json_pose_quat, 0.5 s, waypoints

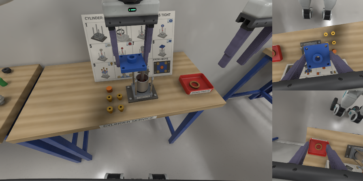R 463 -322 198, 0 0 -100, -19 98 0, 62. L 467 18 197, -1 1 -100, -19 98 1, 84. Base. Head 0 50. Camera 147 1 424, 64 1 -77, 1 -100 0
{"right": {"position": [0.463, -0.322, 0.198], "rotation": [0.000, -0.096, 0.995, -0.001], "gripper": 0.062}, "left": {"position": [0.467, 0.018, 0.197], "rotation": [0.005, 0.098, -0.995, -0.005], "gripper": 0.084}, "base": [0.000, 0.000, 0.000], "head": [0.009, 0.878]}

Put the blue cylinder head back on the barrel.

{"right": {"position": [0.463, -0.322, 0.199], "rotation": [-0.001, -0.096, 0.995, 0.000]}, "left": {"position": [0.486, -0.021, 0.173], "rotation": [-0.002, 0.098, -0.995, -0.001], "gripper": 0.074}}
